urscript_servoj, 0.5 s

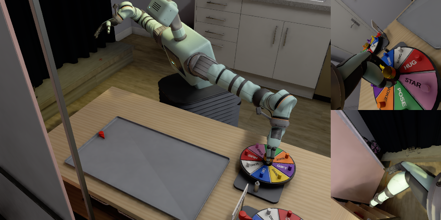R joints 4 91 57 140 -127 90 -67, 469 -287 211, 61 68 -42, 58 -74 -34, 81, tips 13 -10 103, 18 89 104, 3 90 105. L joints -31 58 92 80 103 -107 27, 160 778 75, -1 -1 -100, -69 -73 1, 25, tips 13 -14 104, 13 -65 106, 5 -37 62. Torso joints 89. Base. Camera 824 1358 881, -33 -74 -59, -91 42 -2
servoj([0.0671, 1.5900, 0.9957, 2.4422, -2.2125, 1.5658, -1.1641]) # right
rq_move(0) # right
set_thumb([0.013, -0.010, 0.103]) # right
set_index([0.018, 0.089, 0.104]) # right
set_middle([0.003, 0.090, 0.105]) # right
servoj([-0.5419, 1.0178, 1.6037, 1.3977, 1.8043, -1.8682, 0.4683]) # left
rq_move(176) # left
set_thumb([0.013, -0.014, 0.104]) # left
set_index([0.013, -0.065, 0.106]) # left
set_middle([0.005, -0.037, 0.062]) # left
set_torso([0.089])
set_base([0.000, 0.000, 0.0000])

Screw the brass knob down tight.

servoj([0.0643, 1.5883, 0.9876, 2.4436, -2.2160, 1.5587, -1.1606]) # right
servoj([-0.8100, 1.1456, 1.4077, 1.5544, 1.6098, -2.0702, 1.8921]) # left
rq_move(199) # left
set_thumb([0.013, -0.019, 0.104]) # left
set_index([0.013, -0.059, 0.106]) # left
set_torso([0.090])
set_base([0.000, 0.000, 0.0004])
